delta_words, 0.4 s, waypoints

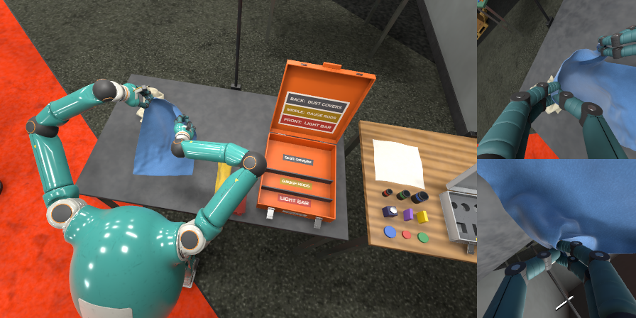R -196 931 680, -5 44 89, -80 -56 23, 0, tips 0 -3 142, 12 9 145, -12 5 144. L -344 827 711, 32 78 54, 28 47 -84, 0, tips 0 1 145, 12 -2 146, -12 -6 147. Base. Camera 1124, 4 89 46, 100 -5 0

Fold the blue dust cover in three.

R left 12 up 26 away 4 tipaway 4 ccw 10 tipright 10t500519489i500481491m500484492 L right 13 up 53 away 7 tipaway 2 open 1t500472480i500520488m500524487 B500500500
